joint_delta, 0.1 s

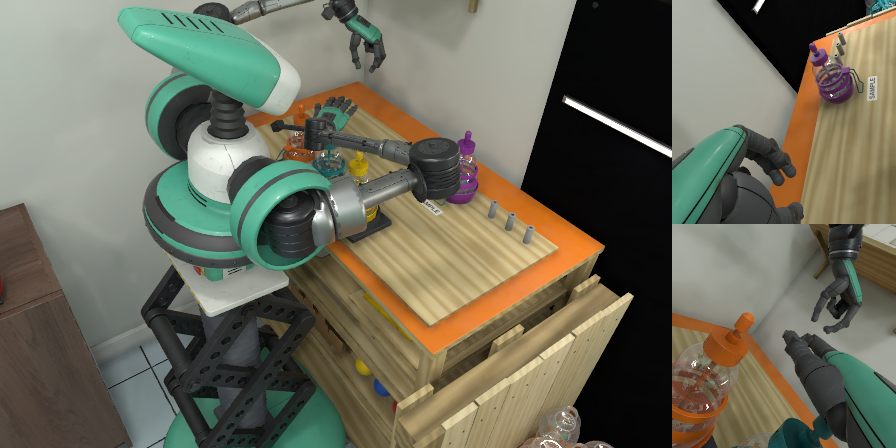R joints 102 14 -102 121 21 -64 93, 393 183 1038, 37 31 -88, 67 56 48, 30, tips 55 104 75, 27 143 97, 4 153 102, -17 145 98, -40 123 86. L joints 121 54 -108 70 125 -68 -39, 591 297 1137, 1 0 -100, -64 77 0, 24, tips 15 -27 124, 24 -67 126, 6 -66 125, -10 -40 66, -22 -39 60. Torso joints 281. Base. Camera -330 -858 1848, 44 61 -66, 82 -57 2

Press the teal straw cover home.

Rt500500500i500500500r500500500l500500500 L501502500502500499501499t500501500i500500500m500500500r500500499l500500500 B500500500
